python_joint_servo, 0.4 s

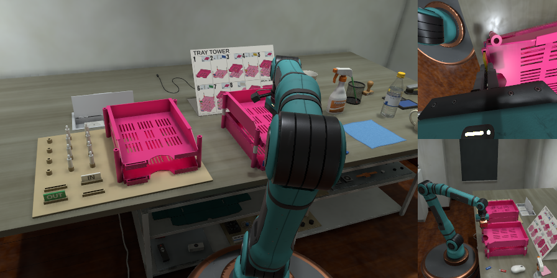R joints 36 -29 130 0 79 62, 301 -175 151, 0 0 -100, 99 -14 0, 4. Camera -483 514 734, 75 -41 -52, -46 -89 4
arm.servo_j([0.632, -0.510, 2.266, 0.003, 1.385, 1.081])
arm.gripper.move(0.004)

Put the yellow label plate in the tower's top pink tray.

arm.servo_j([0.630, -0.508, 2.289, 0.003, 1.361, 1.083])
arm.gripper.move(0.000)
